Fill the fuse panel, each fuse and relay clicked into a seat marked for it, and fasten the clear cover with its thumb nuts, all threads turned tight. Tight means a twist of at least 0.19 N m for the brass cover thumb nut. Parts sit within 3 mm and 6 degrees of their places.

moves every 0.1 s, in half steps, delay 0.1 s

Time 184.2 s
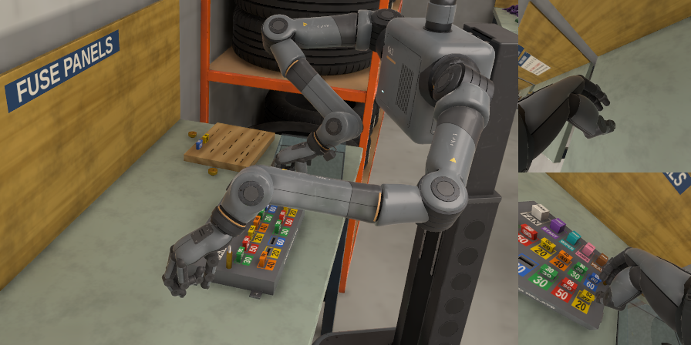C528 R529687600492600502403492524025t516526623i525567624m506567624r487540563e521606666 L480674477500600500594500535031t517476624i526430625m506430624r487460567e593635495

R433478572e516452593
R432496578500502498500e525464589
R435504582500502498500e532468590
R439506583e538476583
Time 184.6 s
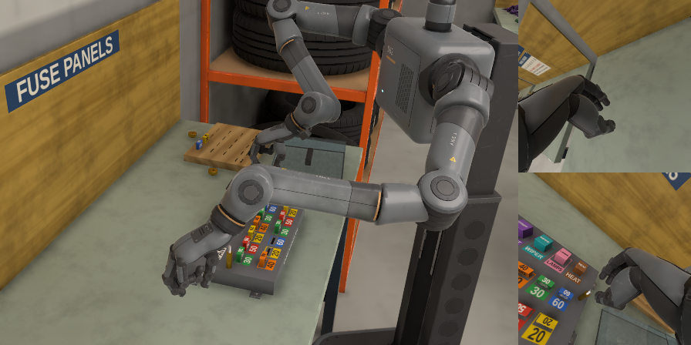C528 R514683616494600502404494526024t516526623i525567625m506567624r487540566e524596685 L480674477500600500594500535031t517476624i526430625m506430624r487460567e592635495

R443504585500502500500e542476582
R446504590500502498500e549480575
R451506594e553480572
R453506593e553480562
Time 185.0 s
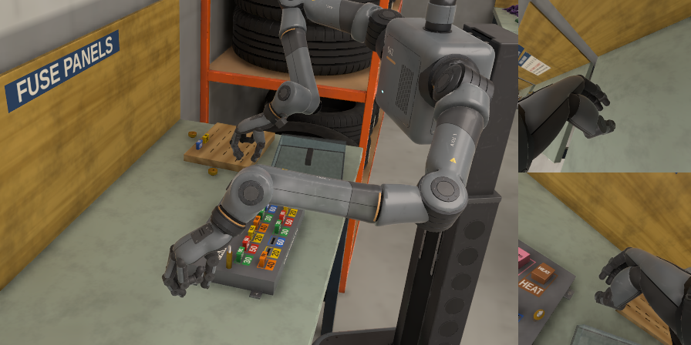C528 R502684636496600502404495527024t516526623i525567625m506567624r487540566e533590703 L480674477500600500594500535031t517476624i526430625m506430624r487460567e592635494

R453504593498502500500e554482554
R455504593
R457506595500502498500
R459506594
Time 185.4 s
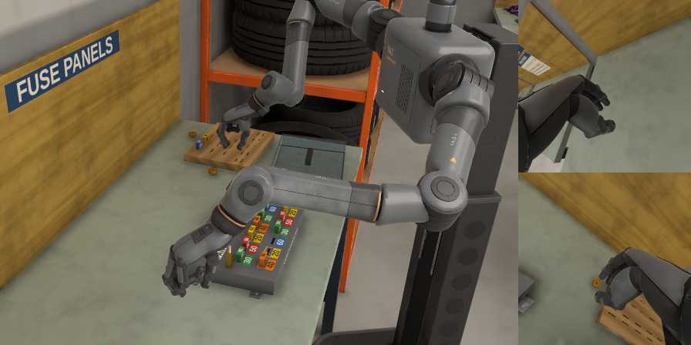C528 R491686656496600501404496528024t516526623i525567625m506567624r487540566e545587716 L480674477500600500594500535031t517476624i526430625m506430624r487460567e593635495

R462504596
R460504596500502500500
R460504596500502498500
R460504596500502498500
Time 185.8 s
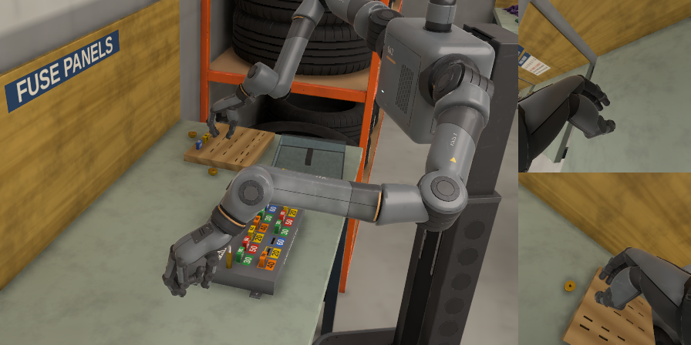C528 R482687677498600501404497529024t516526623i525567625m506567624r487540566e555585723 L480674477500600500594500535031t517476624i526430625m506430624r487460567e593635495

R460504596
R462506596500502500500
R463514594500502498500
R466522585
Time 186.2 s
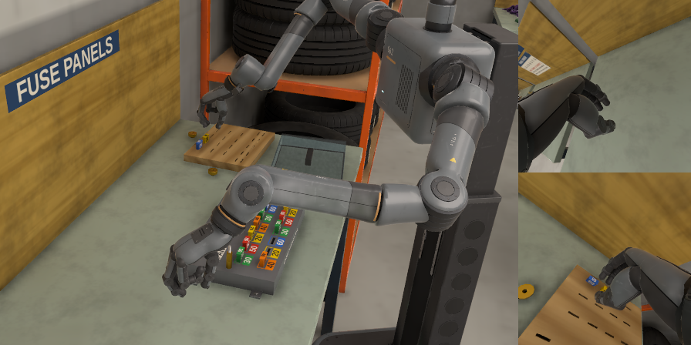C528 R473688698499600501405499530024t516526623i525567625m506567624r487540566e560585726 L480674477500600500594500535031t517476624i526430625m506430624r487460567e593635495

R474536561500502500500
R482544538500502500500
R491536518
R497524507500500500500
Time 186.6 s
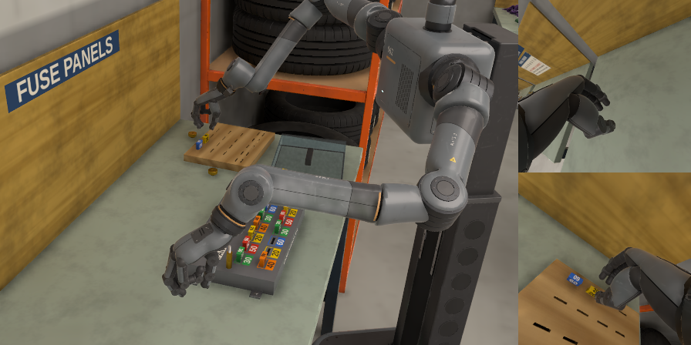C528 R468696710500600500405500531024t516526623i525567625m506567624r487540566e557589725 L480674477500600500594500535031t517476624i526430625m506430624r487460567e593635495

R502512500
R502502500
hold
hold
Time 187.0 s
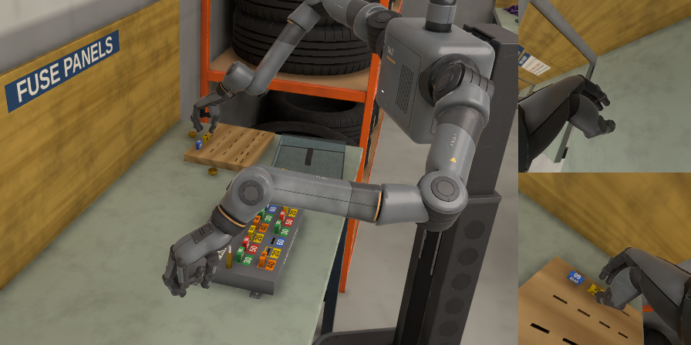C528 R468698711500600500405500531024t516526623i525567625m506567624r487540566e556591725 L480674477500600500594500535031t517476624i526430625m506430624r487460567e593635495

R500500500
hold
R500502500
R500510500
R500518500e489506494
R500524500
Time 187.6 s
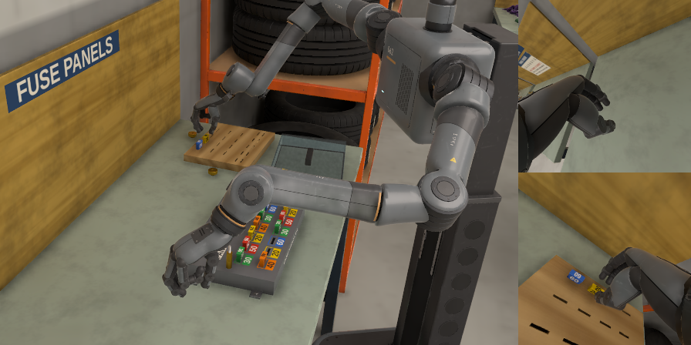C528 R468700711500600500405500531024t516526623i525567625m506567624r487540566e555592724 L480674477500600500594500535031t517476624i526430625m506430624r487460567e593635495

R500528500t500502500i500498500m500497500
R502524502t500504500i500495500m500495500
R502514500502500500500
R500506500t500503500i500495500m500495500
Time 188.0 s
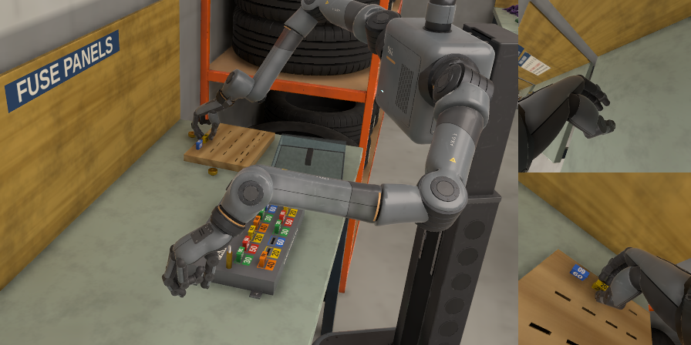C528 R468705711500600500405500531019t517529623i525564625m506564625r487540566e553595723 L480674477500600500594500535031t517476624i526430625m506430624r487460567e593635495

Rt500503500i500495500m500495500
Rt500503500i500495500m500495500
Rt500503500i500495500m500495500
Rt500503500i500495500m500495500
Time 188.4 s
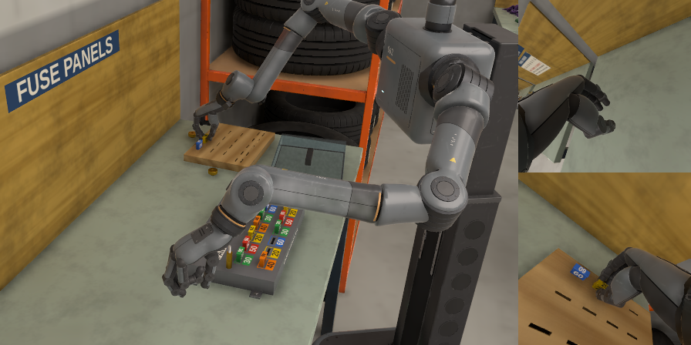C528 R468706711500600501405500531009t517532623i525559625m506558625r487540566e553595723 L480674477500600500594500535031t517476624i526430625m506430624r487460567e593635495

Rt500499500i499495500m500495500
Rt501507498i500496498m500497498
Rt503523491i499489495m500490494r500501498
Rt505538482i499484492m500484490r500500497
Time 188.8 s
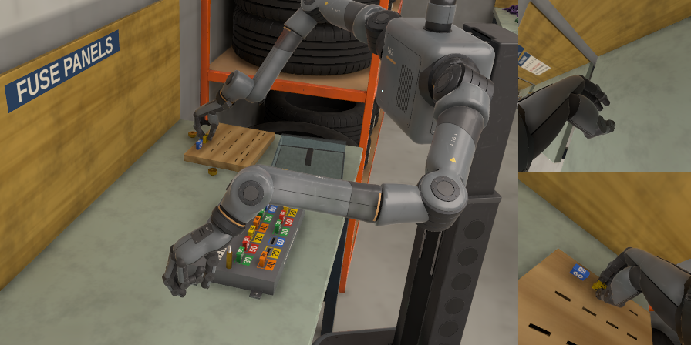C528 R467706711500600501405500531006t517532623i524555625m506555625r487540566e553595723 L480674477500600500594500535031t517476624i526430625m506430624r487460567e593635495

Rt506539479i498481491m500481489
R502496500i498480490m500481488r500500497
R502484500i498479490m500480488r500500497
R502468498
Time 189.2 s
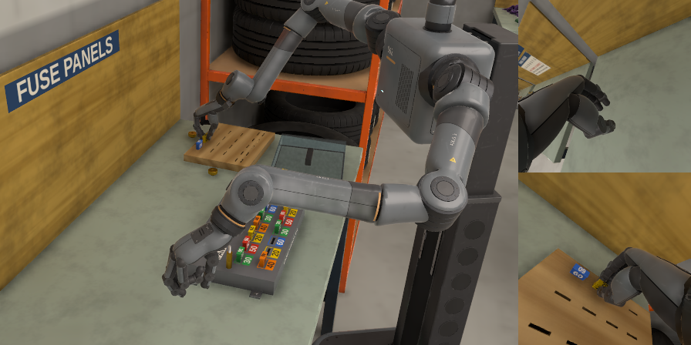C528 R468705711500600501405500531003t516536622i524555624m506555624r487540563e553595723 L480674477500600500594500535031t517476624i526430625m506430624r487460567e593635495

R501442496r500500497
R505420491
R510418466
R518432438r500501498
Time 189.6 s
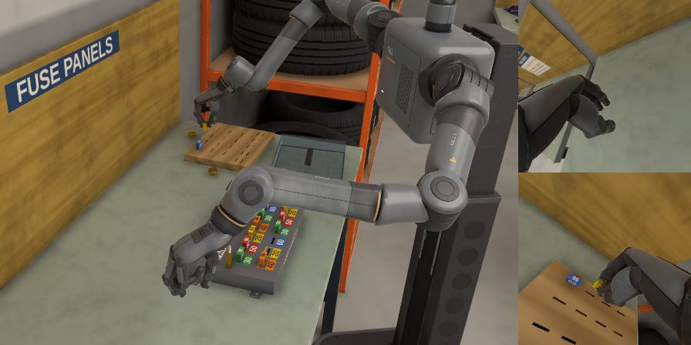C528 R468691709500600501405500531003t516536622i524556625m506555624r487540559e558588725 L480674477500600500594500535031t517476624i526430625m506430624r487460567e592635495

R524458415500498498500
R526482404
R530494400r500501499
R529496398
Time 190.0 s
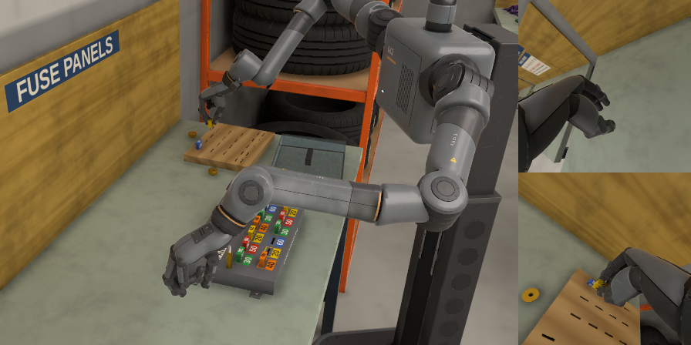C528 R474684690501600501405500530003t516536622i524556625m506555624r487541558e560584726 L480674477500600500594500535031t517476624i526430625m506430624r487460567e592635495

R529498398500498500500
R529496398
R532496399e454504469
R530496400500498498500e449502462
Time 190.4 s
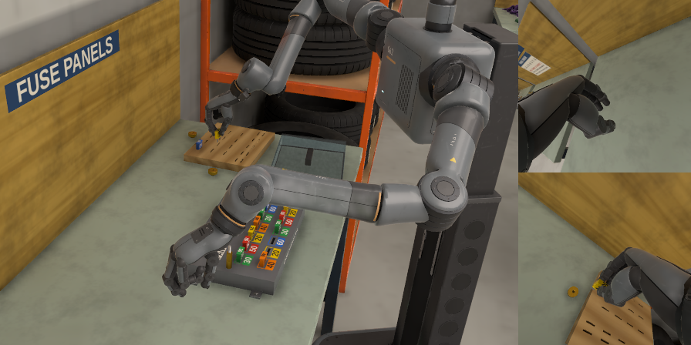C528 R481683668500600501404500530003t516536622i524556625m506555624r487542557e554586722 L480674477500600500594500535031t517476624i526430625m506430624r487460567e592635495

R529496398e449508462
R531496397e446512454
R530496400e444510447
R530496400500498500500e445512440
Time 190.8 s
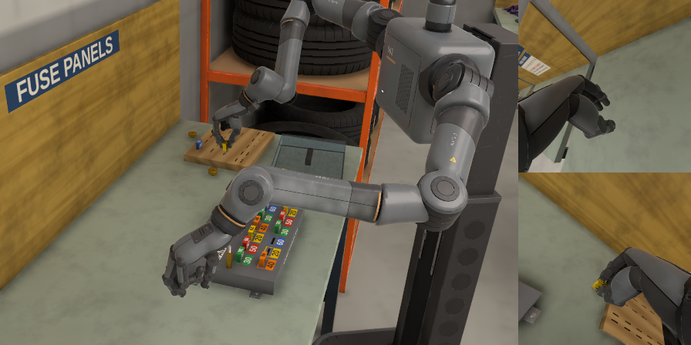C528 R488682645501600501404501529003t516536622i524556625m506555624r487542557e542588713 L480674477500600500594500535031t517476624i526430625m506430624r487460567e593635495

R529496398e446512434
R529496398498498498500e451516429
R529496398e455514425
R530496400500498500500e458512420
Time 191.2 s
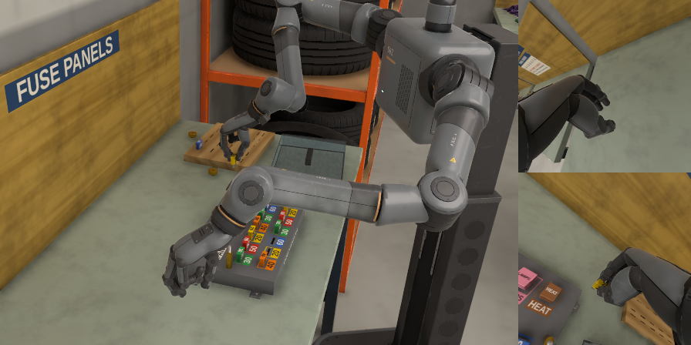C528 R495681623502600500404501528003t516536622i524556625m506555624r487542557e531591699 L480674477501600500594500535031t517476624i526430625m506430624r487460567e593635495

R529494398e463514411
R532496399e470516408
R531496397
R529494398500498500500
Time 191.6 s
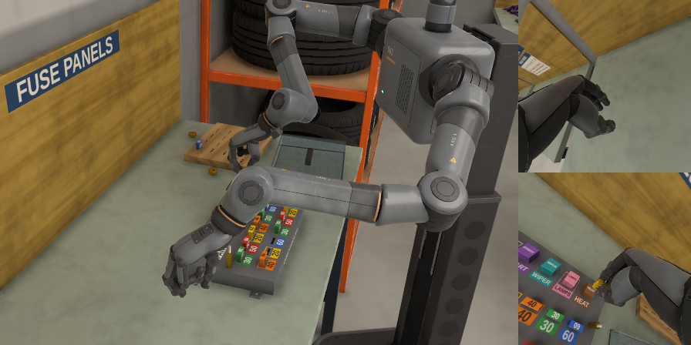C528 R502680600501600501404501527003t516536622i524556625m506555624r487542557e523594679 L480674477500600500594500535031t517476624i526430625m506430624r487460567e593635495

R530494400
R530496400498498500500e496514407
R530496400e504512404
R531496397e512516405
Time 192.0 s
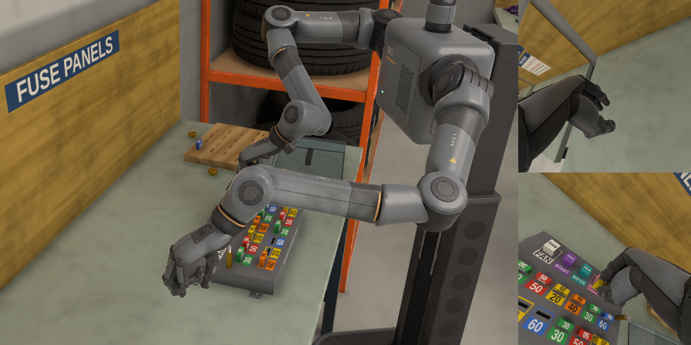C528 R509679578501600501403501526003t516536622i524556625m506555624r487542557e521598659 L480674477500600500594500535031t517476624i526430625m506430624r487460567e593635495

R531498397e520518403
R530504402500498498500e525522410
R523532421e528530426
R519560442498498500500e530542436
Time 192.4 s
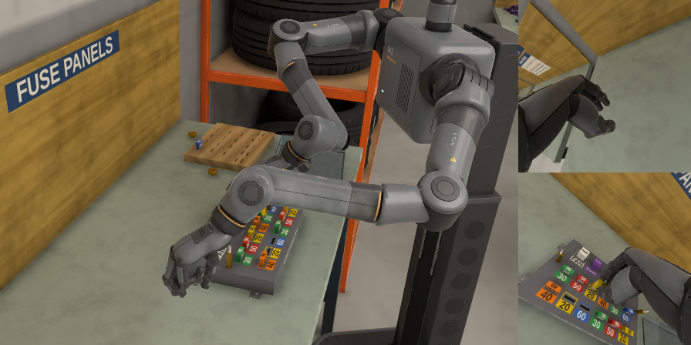C528 R516680556502600501403502525003t516536622i524556625m506555624r487542557e525602637 L480675477500600500594500535031t517476624i526430625m506430624r487460567e593635495

R509568468e524538459
R503566491t506536481i498478489r500501499
R498548502
R499528504
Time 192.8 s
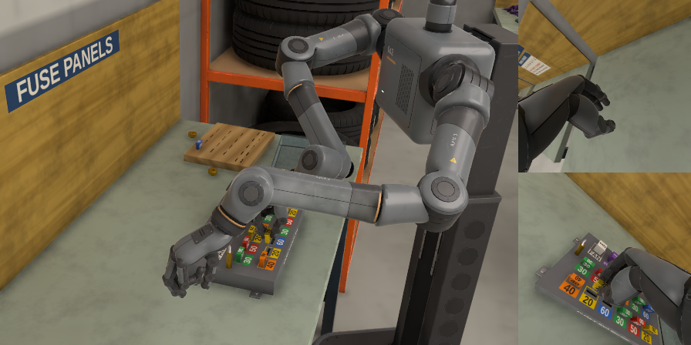C528 R518694550502600501403502525003t516536622i524556625m506555624r486543557e531610628 L480674477500600500594500535031t517476624i526430625m506430624r487460567e593635495

R500512502
R500504500500498500500
hold
hold
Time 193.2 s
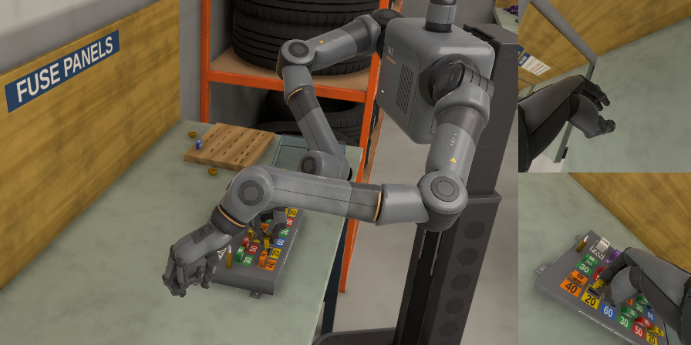C528 R518697550502600501403502524003t516536622i524556624m506555624r486543556e531613628 L480674477500600500594500535031t517476624i526430625m506430624r487460567e592635495

hold
R504500499503498508500
R506504499507498515500
R508508499507496517500
R508512499507496515500e514516485
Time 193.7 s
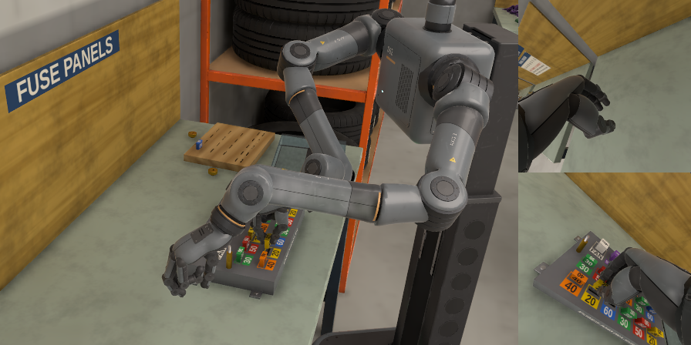C528 R518697550497600503403496523003t516536622i524556625m506555624r486543556e533613626 L480674477500600500594500535031t517476624i526430625m506430624r487460567e592635495

R504516499504498510500e511526494
R502522500e510528496
R500524500e508528501
R500526502e508532501
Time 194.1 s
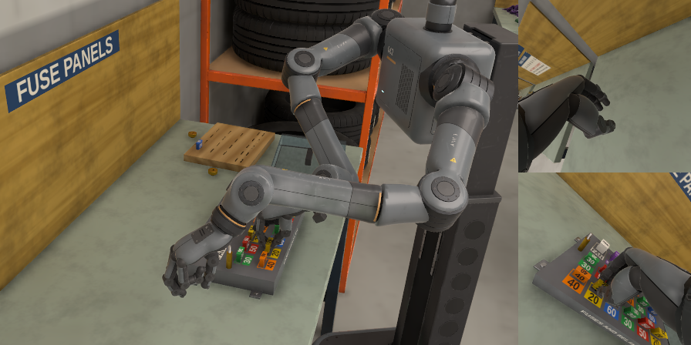C528 R519700550489599506403488521003t516536622i524556625m506555624r486543556e535617624 L480674477500600500594500535031t517476624i526430625m506430624r487460567e593635495

R500528502e507528505
R500530500e509526503
R500526500t506537480i498479490e506518501
R500524500e506516497
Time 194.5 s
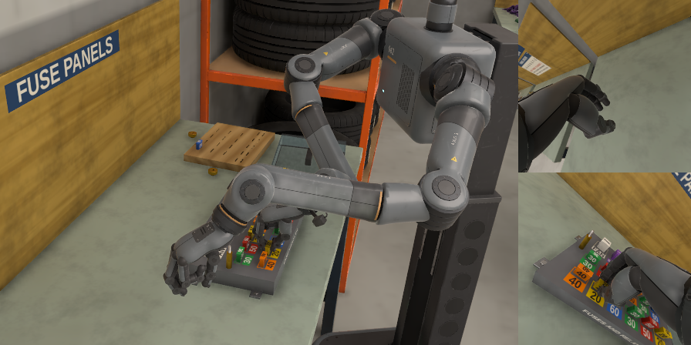C528 R519702550488599505403487521002t516537622i524556624m506555624r486543556e536622625 L481674477500600500594500535031t517476624i526430625m506430624r487460567e592635495

R500514500e502514502
R500504500e499510506
R500504500e501508504
R500504500
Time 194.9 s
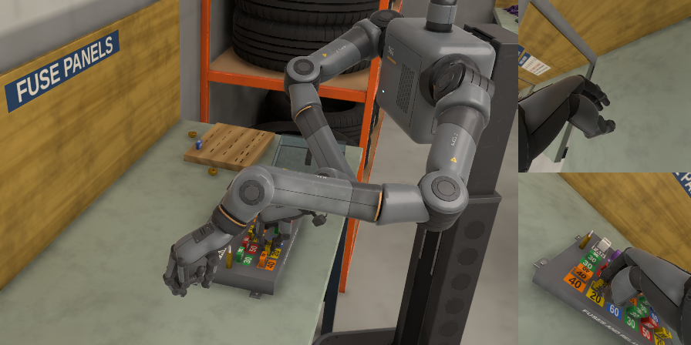C528 R519702550488599505403488521002t516537622i524556625m506555624r486543556e536623626 L481674477500600500594500535031t517476624i526430625m506430624r487460567e593635495

hold
hold
R500502500t504528487i499484493m500485492
Rt501510497i500494498m500495498e503512504
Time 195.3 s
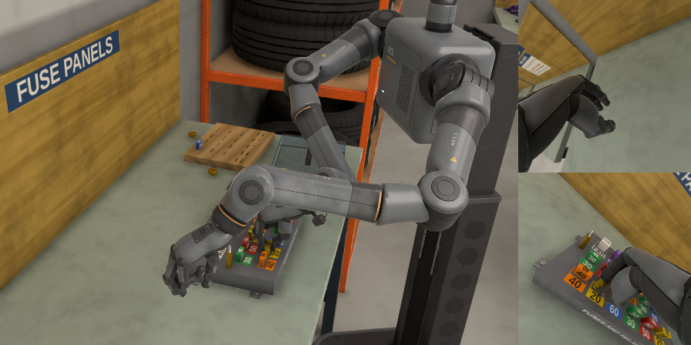C528 R519702550489599505403488521003t516537622i524556625m506555624r486543556e536623626 L480674477500600500594500535031t517476624i526430625m506430624r487460567e593635495

R500500500t500499500i500501500m500501500
Rt500499500i500501500e503516506
R500500500t500499500i500502500m500501500
R500494500t500498500i500502500m500502500
